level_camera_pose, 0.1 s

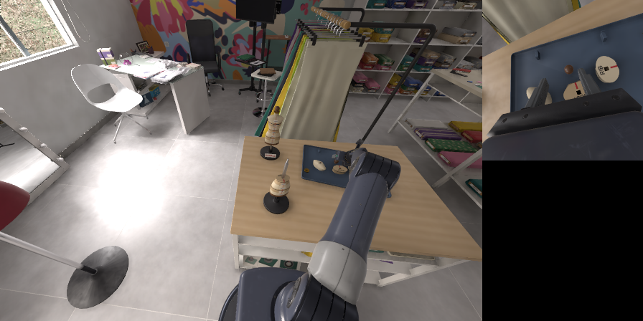R 572 688 699, 17 70 69, 97 0 -25, 61. Base. Head 6 45. Camera 1534, 0 71 70, 100 0 0
R643672425517570569597500475061 B500500500 E500500

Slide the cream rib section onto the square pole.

B501453499
